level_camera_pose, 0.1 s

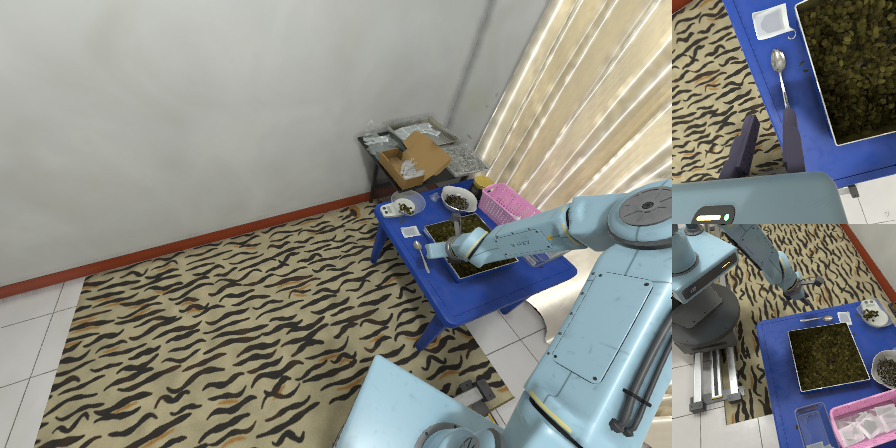R 341 682 465, -9 83 55, 99 0 16, 29. Base. Camera 812, 0 77 64, 100 0 0
R585670366491583555599500516029 B500500500

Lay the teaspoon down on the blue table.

done
